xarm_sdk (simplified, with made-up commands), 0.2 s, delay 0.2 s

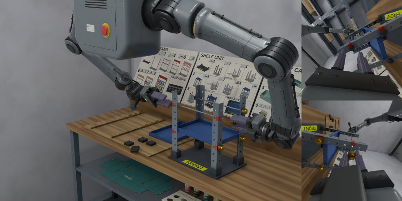R 320 -280 247, -4 100 0, -39 -1 92, 24. L 306 95 248, 4 -100 0, 63 2 -78, 37. Base. Camera -824 -1172 754, 61 74 -28, 77 -64 -1
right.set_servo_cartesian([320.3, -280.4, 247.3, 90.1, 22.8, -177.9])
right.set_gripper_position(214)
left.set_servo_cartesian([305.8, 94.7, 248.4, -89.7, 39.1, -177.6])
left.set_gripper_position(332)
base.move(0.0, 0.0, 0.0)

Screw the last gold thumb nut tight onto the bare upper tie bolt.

right.set_servo_cartesian([319.9, -273.2, 247.3, 90.1, 22.8, -177.9])
right.set_gripper_position(0)
left.set_servo_cartesian([306.3, 87.4, 248.4, -89.7, 39.1, -177.6])
base.move(0.1, -0.1, 0.0)
